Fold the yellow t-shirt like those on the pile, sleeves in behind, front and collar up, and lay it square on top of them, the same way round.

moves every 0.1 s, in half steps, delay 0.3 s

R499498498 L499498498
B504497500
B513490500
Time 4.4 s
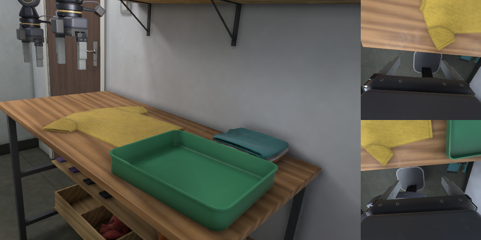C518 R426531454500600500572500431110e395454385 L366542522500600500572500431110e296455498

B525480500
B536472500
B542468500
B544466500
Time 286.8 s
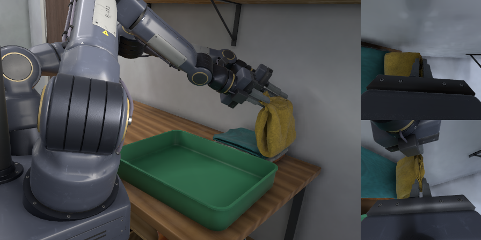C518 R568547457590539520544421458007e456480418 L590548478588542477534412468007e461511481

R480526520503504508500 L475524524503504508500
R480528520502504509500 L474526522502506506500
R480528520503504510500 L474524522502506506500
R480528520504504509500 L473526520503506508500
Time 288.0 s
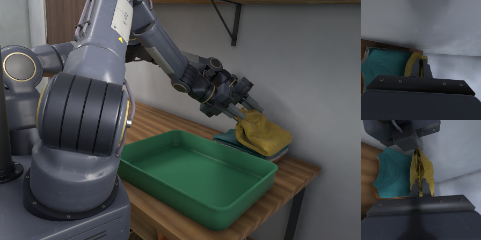C518 R555565472583554517554433448007e465482420 L576566493579556475543420459008e456515489

R485520514502502506500 L484518512504502505500
R487516512502500506500 L486518511504500505500
R489516508504500505500 L489514508504500505500
R490514507 L490514507504500505500
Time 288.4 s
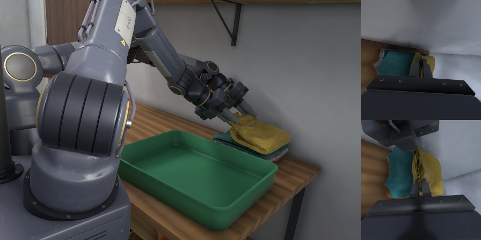C518 R552571476580557517556437446007e467484422 L573571497576560475546423456007e455517490

R490514507502500503500 L490512507504500505500
R492512506502500503500 L492512506504500505500
R492510503502502503500 L492510506504500505500
R492508503502500503500 L492508503
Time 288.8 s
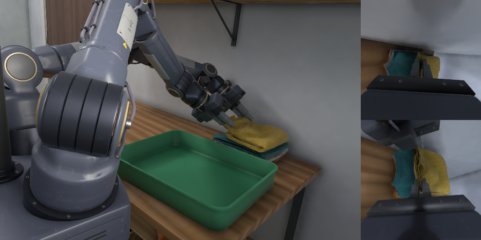C518 R549574478579559517557440445007e467486423 L571575499574563476548426454007e455517490

R492508503502500503500 L494506502504500502500
R494506502502500503500 L496506501
L497502500501500502500
L497500500
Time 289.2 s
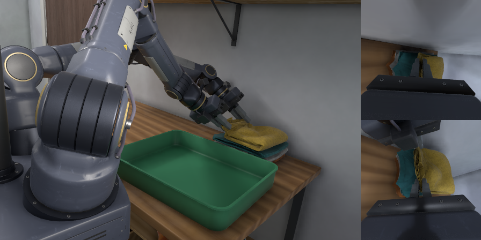C518 R548577480578561518559442444007e467487424 L569577501572565477550428453008e455517490

hold
hold
hold
hold
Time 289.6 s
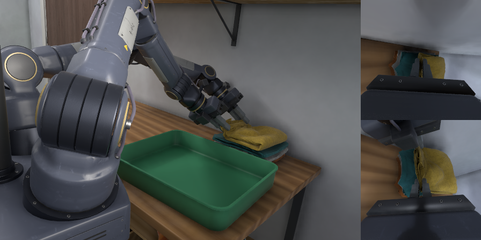C518 R547577480577561518559443443007e467487424 L569578501572566478551428452008e455517490

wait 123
R499500498
R496500501499500498500 L496500501498502501500
R495502504 L492502503497504500500
R494502505499500498500 L494502505496502498500
R494502502499500498500 L494502505496502498500
R494500502499500498500 L494500502498500497500
R494500502499500498500 L494500502498500497500
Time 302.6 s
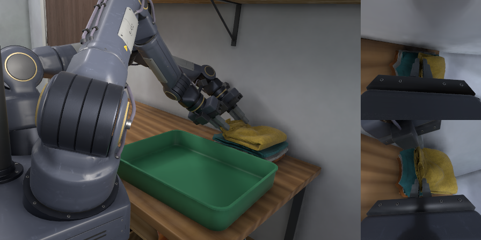C518 R547578481578561518559442444007e467488425 L568578502572565475550427452008e454519491

R496500501 L496500501
R496500501499500498503 L496502501500500500510
hold
R499500498500498500508 L499498498500500500508
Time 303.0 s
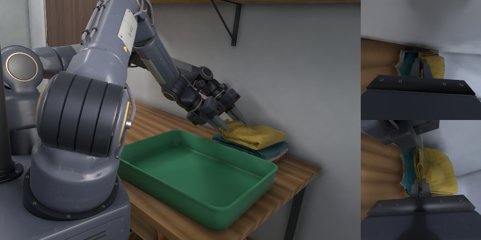C518 R546578482578560517558440444007e466489425 L567579503573563473548425454008e453520492

hold
R500496497501500502513
R502494496 L501494494
R504496495500500500515 L501494494500500500506
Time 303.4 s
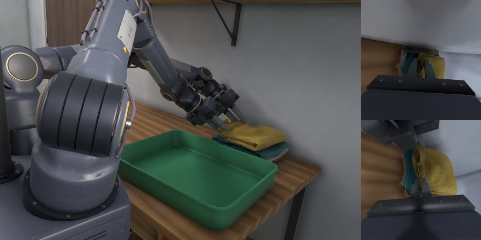C518 R546579482579559517558439445007e466489426 L567579503573563473548425454018e453521492

R502496493 L502494496
L502494496
R500496497 L499496496
R500498500501500502500 L497498500503500500500
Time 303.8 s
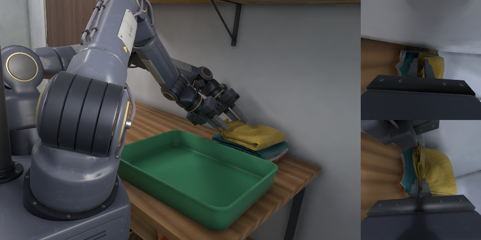C518 R546578481578560517558439445016e466489425 L567578503573563473548425454016e453520492

R497500502504500502500 L494500502
R492500503504500502500 L492500503502500503500
R491500504 L491500504
R490500507502500503500 L489500506502500503500
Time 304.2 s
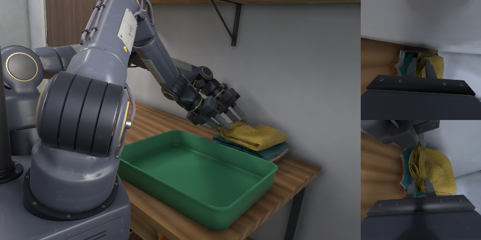C518 R546578482578560517558440445022e466489425 L567578503573563474548425454022e453520492

R489502508 L488502507
R488500507502500503500 L487500510504500502500
R486500508 L487500510504500502500
R484500509504500502500 L484500509502500503500
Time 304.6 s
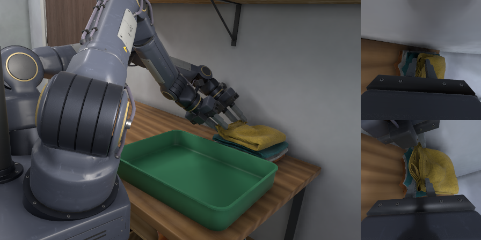C518 R544578483577561518559442444022e466489425 L565579505571565474550427453022e452519493

R484500512 L484500509502500503500
R484500512502500503500 L484500509504500505500
R484500509502500503500 L484500509504500505500
R486500508502500503500 L484500509505500504500
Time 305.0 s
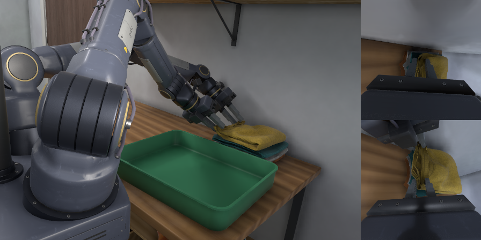C518 R541579486576562520560444443022e466489425 L562579507570567476551429451022e451517494

R486500508502500503500 L487498510504500502500
R488500507502500503500 L486498508502500503500
R489498506504500502500 L488500507502500503500
R491496504504500502500 L489498506504500505500e497504502
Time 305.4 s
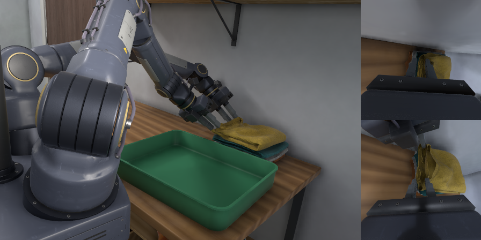C518 R538579488575563520561446442022e466489425 L559579510568569478553432449022e449516494

R490494503502500503500 L490494503505500504500e497498502
R488492501504500505500 L490490503504500502500
R489488498 L490488503502500503500
R490484497505500504503 L488486501504500505503
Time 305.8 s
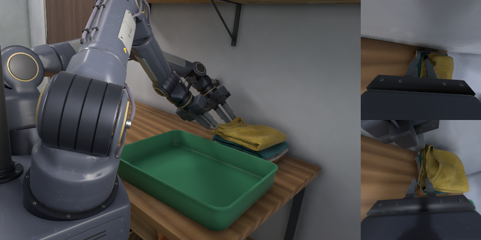C518 R536579490574564522562449441022e465489425 L557579512566572479555434448022e448515495

R489482496 L490480500504500505500
R489478496504500505500 L490478500504500505500
R488476494504500505500 L490478500505500504500
R490476493504500505500 L490476497505500504500
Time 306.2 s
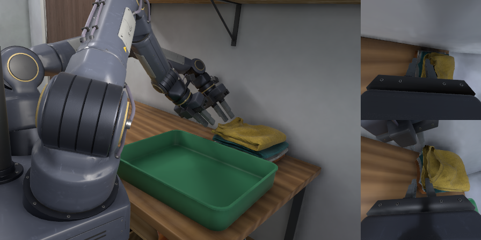C518 R534576490572566524564452439022e465486423 L555577513565574481556437446022e447511495

R488476494505500504500 L490474497
R490476493 L492476496502500503500
R495484494501500502500 L496484498
L498492497501500502500
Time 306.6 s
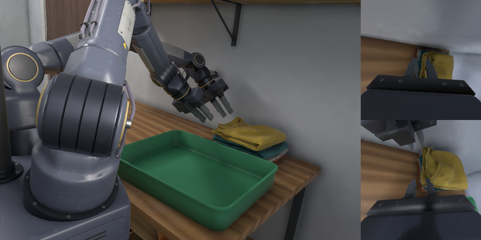C518 R531572490569567525565456438025e465481419 L553572513562576483558440445025e446506494

L499498498
hold
R498498497501500502503 L500498497500500500503
R501496494502500503500 L502496496503500500500
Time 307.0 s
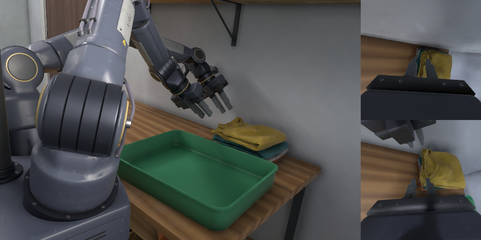C518 R530569489569568526566457438025e465479418 L552570513561577484559442444025e445504493

R503492490504502505504 L505494494503500500504
R505490486503502508500 L508492491504500502500
R506490485506500511503 L510492490505498504507
R510488483507500512500 L512492489505498504500
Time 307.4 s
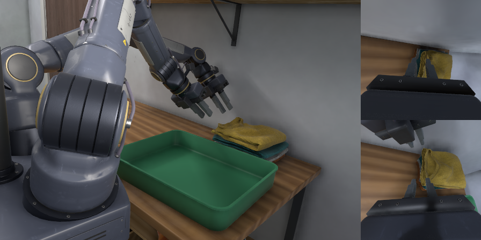C518 R530568488568569527566460437029e466478417 L552569513561578485559442443025e446504492

R508488481507502512500 L513492490505498504500
R508490484505502514500 L514494489507500502500
R511490484506502515500 L514496489507500502500
R512492483506502515500 L515498486505498504500
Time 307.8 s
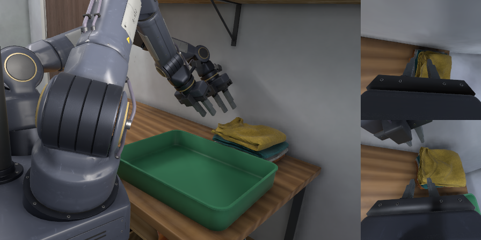C518 R532566485562573529569468435032e471473413 L555568511559580488561446442032e449503490

R511492484506500515503 L513500488506498505503
R511494484506502515500 L513502488508498504500
R511494484506502515500 L513502490507500502500
R509494488507500512500 L511504492505500504500
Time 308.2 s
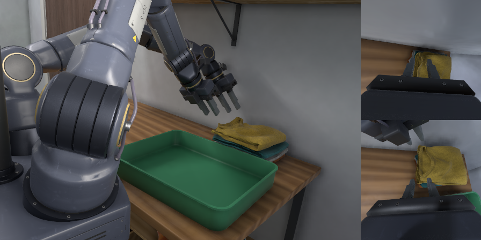C518 R534565482553578532571479433032e479469407 L558568509557582492563450440032e453502486

R509496488507500512500 L510504493505498504500
R506498491506500511500 L508504491504498502500
R507496492503500508500 L507504492504500502500
hold
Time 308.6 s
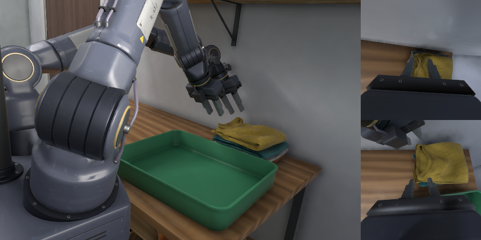C518 R537564480546582535572489432035e487467402 L561569508555583496565455439035e457503483

hold
hold
hold
L498502494
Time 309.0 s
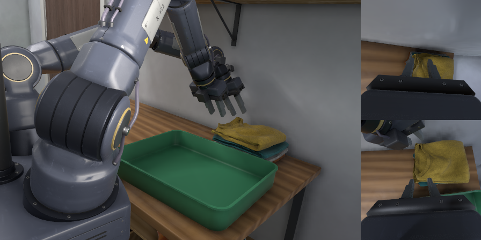C518 R538564479543583537572493431035e490467400 L562570507554584498565456438035e458504482

L498506491502498499500
L501510492
L500512493502498499500
L499518496
L498518497
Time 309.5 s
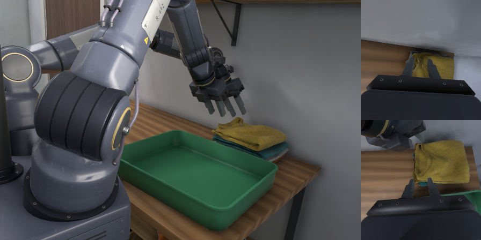C518 R538564479543583537572493431035e490467400 L562571506555584499565456438035e458503481

L499516498
L499512498
hold
hold
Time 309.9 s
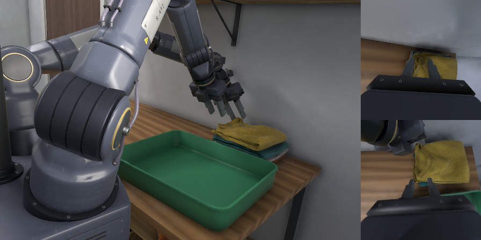C518 R538564479543583537572493431035e490467400 L562575505555583500566456438035e458504482

L499498498500500500494
hold
hold
hold
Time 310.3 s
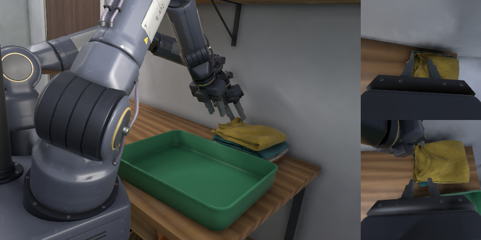C518 R538564479543583537572493431035e490467400 L562576506555584500566456438035e459505482

L496498498500500500494
hold
hold
L499500498502500499493
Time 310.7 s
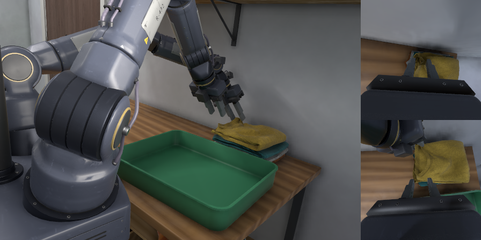C518 R538564479543583537572493431035e490467400 L562576505555584499566456438023e459505482

hold
hold
hold
L499498498500500500494
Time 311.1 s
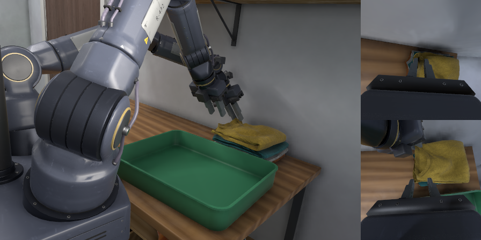C518 R538564479543583537572493431035e490467400 L562576506555583500565456438016e458505482

hold
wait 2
L499498498500500500497
hold
L499498498500500500504
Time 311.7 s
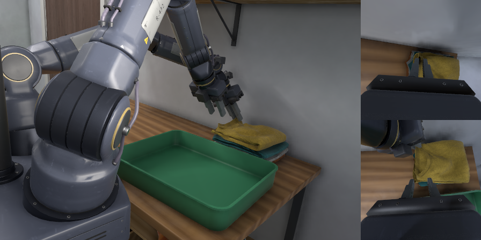C518 R538564479543583537572493431035e490467400 L562576506555583500565456438010e458505482

L499498498500500500495
hold
L497500500
hold
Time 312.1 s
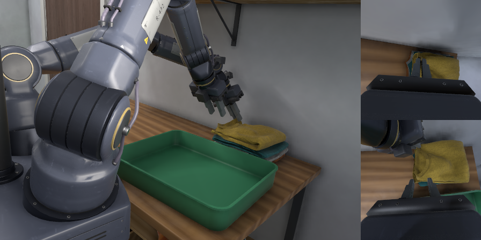C518 R538564479543583537572493431035e490467400 L562576506555583500566456438004e458505482

hold
L498498497
hold
hold
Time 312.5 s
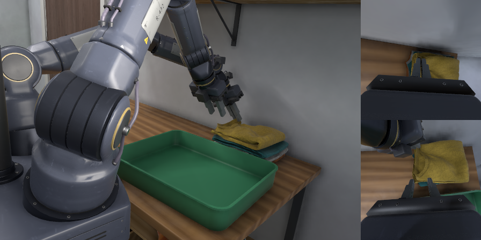C518 R538564479543583537572493431035e490467400 L562577506555583500565456438002e458505482

L499498498
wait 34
L497498500498500497500
L494498502494502495500
L492498503491502492500
L491498504490502490500
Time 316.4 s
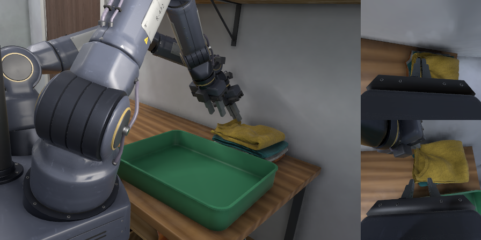C518 R538564479543583537572493431035e490467400 L562576506555583499565456438002e458505482

L491496504490500490500
L491494504487500490500
L491496504486502488500
L489498506485502486500
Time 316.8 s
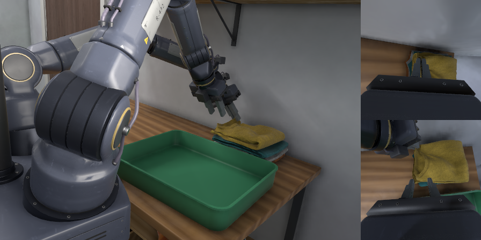C518 R538564479543583537572493431035e490467400 L561576507560580493562448441002e454506487

L489500506484502485500
L489502506484502485500
L491506504485502486500
L492506503485502486500
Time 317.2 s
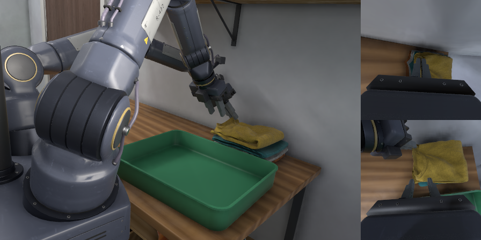C518 R538564479543583537572493431035e490467400 L559576508567573485556437447002e448510493

L494504502487502490500
L494504502491502492500
hold
L496500498499500498500
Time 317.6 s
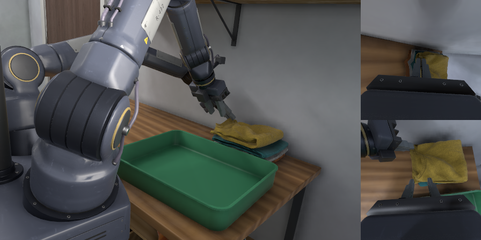C518 R538564479543583537572493431035e490467400 L557577509574563476549426454002e443517499

hold
hold
hold
L500498497
